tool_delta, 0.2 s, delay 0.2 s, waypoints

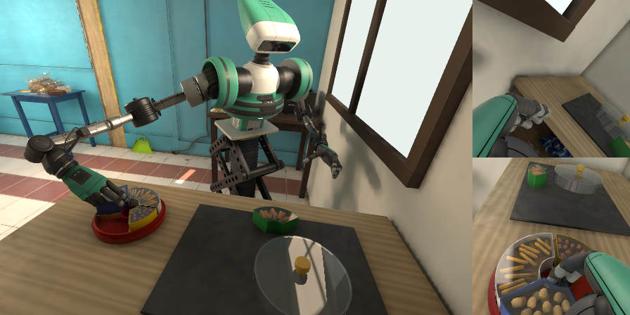R -356 409 532, 21 91 37, 87 0 -49, 55, tips 15 11 124, 24 81 125, 6 82 125, -10 43 56, -22 42 51. L 338 396 746, -67 26 -70, -72 1 69, 96, tips 15 12 123, 21 -106 124, 4 -106 125, -13 -107 122, -28 -104 102. Base. Camera 467, 1 44 90, 100 -3 0

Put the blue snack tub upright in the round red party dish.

R495500510501500501486t502527495i500487498m499486497r500500500l501499501 L500500500 B500500501
